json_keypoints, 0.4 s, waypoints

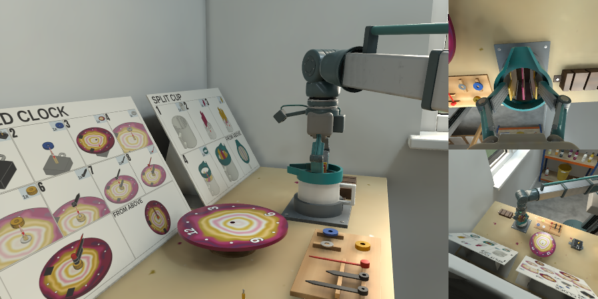R 646 552 97, 0 0 -100, 100 -1 0, 71. Camera -163 440 312, 90 38 -20, 39 -92 -1
{"arm": {"points": [645.2, 551.9, 217.1, 600.0, 552.1, 96.9, 691.1, 551.2, 97.2]}}

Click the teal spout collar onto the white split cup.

{"arm": {"points": [645.2, 551.9, 201.1, 600.6, 552.1, 81.1, 690.2, 551.2, 81.2]}}
